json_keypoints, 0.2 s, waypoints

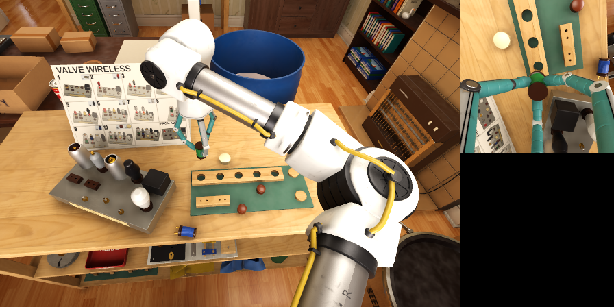R 554 -440 184, -1 -1 -100, -39 92 0, 22, tips 0 -17 198, 15 9 199, -15 9 199. Base. Camera 186 -302 674, 50 -33 -80, -50 -87 4
{"arm": {"points": [555.0, -438.9, 304.3, 562.6, -459.0, 184.4, 546.1, -420.4, 184.3], "thumb": [0.0, -16.6, 198.2], "index": [15.3, 8.6, 198.7], "middle": [-15.4, 9.1, 199.1]}, "base": [0.0, 0.0, 0.000]}

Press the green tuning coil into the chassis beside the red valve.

{"arm": {"points": [588.7, -361.8, 325.8, 597.1, -373.0, 205.9, 579.5, -352.4, 205.8], "thumb": [0.0, -0.6, 192.6], "index": [-6.3, -3.7, 189.2], "middle": [7.8, -3.8, 189.0]}, "base": [0.0, -0.1, 0.000]}
